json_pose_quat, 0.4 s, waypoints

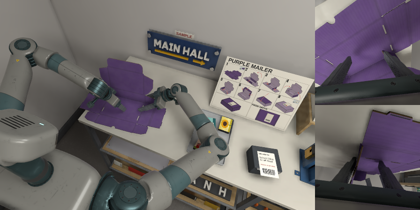R 626 -41 18, -13 77 -62, -99 -15 2, 68. L 559 85 51, 39 -1 -92, 31 94 13, 100. Base. Camera -5 -351 924, 58 20 -79, 33 -94 1
{"right": {"position": [0.626, -0.041, 0.018], "rotation": [0.276, -0.679, 0.592, 0.336], "gripper": 0.068}, "left": {"position": [0.559, 0.085, 0.051], "rotation": [0.195, 0.167, 0.966, 0.031], "gripper": 0.100}, "base": [0.000, 0.000, 0.000]}

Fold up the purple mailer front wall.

{"right": {"position": [0.621, -0.039, 0.003], "rotation": [0.274, -0.689, 0.588, 0.323], "gripper": 0.067}, "left": {"position": [0.512, 0.051, 0.050], "rotation": [0.101, 0.433, 0.895, 0.029]}}
